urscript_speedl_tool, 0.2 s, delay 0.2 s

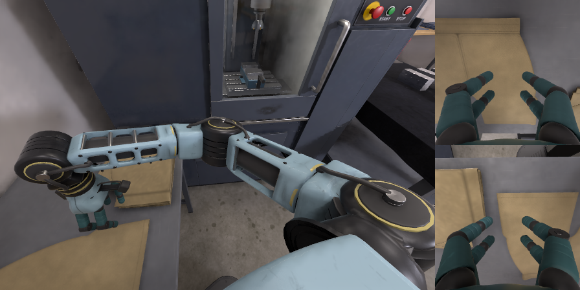R -279 438 182, 0 100 0, 11 0 -99, 46, tips 19 -31 131, 19 31 131, -19 31 131, -19 -31 131. L -559 438 30, 0 100 0, -11 0 99, 46, tips 19 31 131, 19 -31 131, -19 -31 131, -19 31 131. Base. Head -34 46. Camera 805, 0 72 70, 100 0 0

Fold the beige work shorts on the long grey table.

speedl(in_tool([0.003, 0.004, 0.082, 0.00, 0.00, 0.00]), a=5) # right
rq_move(150) # right
set_thumb([0.000, 0.000, 0.000]) # right
set_index([0.000, 0.000, 0.000]) # right
set_middle([0.000, 0.000, 0.000]) # right
set_ring([0.000, 0.000, 0.000]) # right
speedl(in_tool([-0.002, 0.001, 0.084, 0.00, 0.00, 0.00]), a=5) # left
rq_move(149) # left
set_thumb([0.000, 0.000, 0.000]) # left
set_index([0.000, 0.000, 0.000]) # left
set_middle([0.000, 0.000, 0.000]) # left
set_ring([0.000, 0.000, 0.000]) # left
set_base([0.000, 0.000, 0.00])
set_head([0.00, 0.00])
